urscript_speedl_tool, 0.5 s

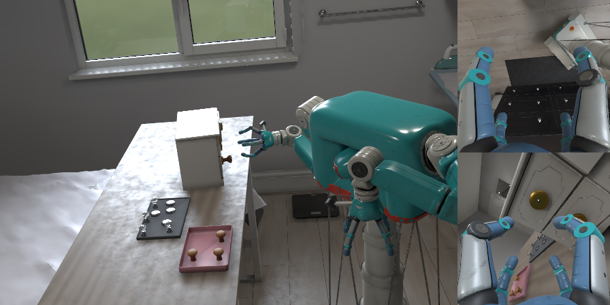R -39 905 2088, -98 -4 -20, 2 96 -28, 74, tips 0 -44 123, 43 0 123, 0 43 123, -44 0 123. L 266 816 1195, 1 100 -1, -58 1 82, 126, tips 0 73 123, 73 0 123, 0 -73 123, -73 0 123. Base. Camera 1065, -4 41 91, 99 11 0

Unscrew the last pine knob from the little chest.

speedl(in_tool([0.087, 0.094, -0.020, 0.03, 0.24, 0.38]), a=5) # right
rq_move(105) # right
set_thumb([0.000, 0.000, 0.000]) # right
set_index([0.000, 0.000, 0.000]) # right
set_middle([0.000, 0.000, 0.000]) # right
set_ring([0.000, 0.000, 0.000]) # right
speedl(in_tool([0.000, 0.000, 0.000, 0.00, 0.00, 0.00]), a=5) # left
rq_move(0) # left
set_thumb([0.000, 0.000, 0.000]) # left
set_index([0.000, 0.000, 0.000]) # left
set_middle([0.000, 0.000, 0.000]) # left
set_ring([0.000, 0.000, 0.000]) # left
set_base([0.000, 0.000, 0.000])
